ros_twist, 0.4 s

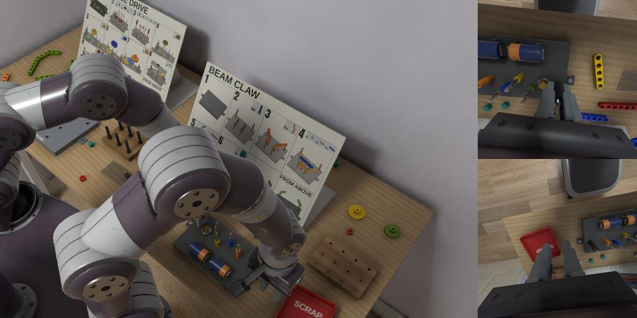R 295 -312 157, -1 1 -100, 1 100 1, 23. L 362 -40 61, 0 1 -100, 10 99 1, 15. Base. Camera -36 -496 1029, 49 40 -78, 64 -77 0

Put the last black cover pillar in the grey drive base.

right_twist: {linear: {x: 0.000, y: 0.000, z: 0.000}, angular: {x: 0.00, y: 0.00, z: 0.00}}
right_gripper: {position: 0.023}
left_twist: {linear: {x: 0.000, y: 0.000, z: -0.018}, angular: {x: 0.00, y: 0.00, z: 0.00}}
left_gripper: {position: 0.000}
cmd_vel: {linear: {x: 0.000, y: 0.000}, angular: {z: 0.000}}
